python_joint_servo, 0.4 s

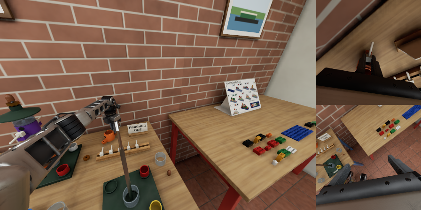R joints 140 74 -84 121 -67 98 34, 339 -267 434, 54 20 -82, 34 -94 0, 110. L joints 69 45 -55 31 -114 87 -22, 528 527 45, 0 0 -100, -7 -100 0, 15. Torso joints 313. Base. Camera 125 37 498, 83 36 -43, 40 -92 0
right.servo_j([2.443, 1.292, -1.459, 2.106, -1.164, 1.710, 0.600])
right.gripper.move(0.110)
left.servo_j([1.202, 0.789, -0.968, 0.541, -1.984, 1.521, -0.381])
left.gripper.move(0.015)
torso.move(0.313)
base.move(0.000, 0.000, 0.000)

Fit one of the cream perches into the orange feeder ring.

left.servo_j([1.190, 0.776, -0.969, 0.515, -1.982, 1.494, -0.392])
left.gripper.move(0.008)
